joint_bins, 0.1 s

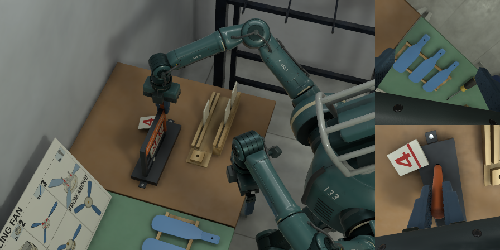R joints -40 131 22 77 -53 75 124, 491 -450 966, 0 0 -100, -87 50 0, 15. L joints 135 16 -94 91 -47 98 -104, 352 14 1149, 0 0 -100, 0 100 0, 110. Torso joints 315. Base. Camera 648 827 2571, -11 -59 -80, -98 20 -1

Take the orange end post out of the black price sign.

131 127 127 128 128 130 128 0 128 128 128 128 128 128 128 255 128 128 128 128
